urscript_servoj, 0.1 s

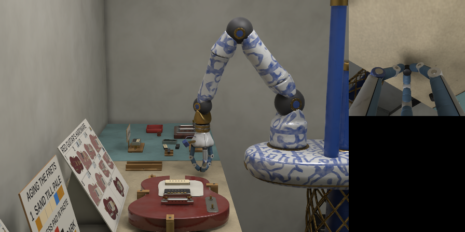R joints -16 31 -25 133 35 22 40, 388 -42 33, 0 0 -100, 19 -98 0, 14, tips 0 -14 146, 13 8 147, -14 8 147. Torso joints 591. Base. Camera 484 1850 600, 1 -98 -19, -100 -1 -1
servoj([-0.2734, 0.5399, -0.4419, 2.3216, 0.6060, 0.3874, 0.6957])
rq_move(230)
set_thumb([0.000, -0.014, 0.146])
set_index([0.013, 0.008, 0.147])
set_middle([-0.014, 0.008, 0.147])
set_torso([0.591])
set_base([0.000, 0.000, 0.0000])

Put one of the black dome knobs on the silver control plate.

servoj([-0.4125, 0.4595, -0.5423, 2.3228, 0.4974, 0.4756, 0.7920])
rq_move(255)
set_thumb([0.000, -0.005, 0.142])
set_index([0.002, 0.001, 0.140])
set_middle([-0.002, 0.001, 0.140])
set_base([0.000, 0.000, -0.0003])
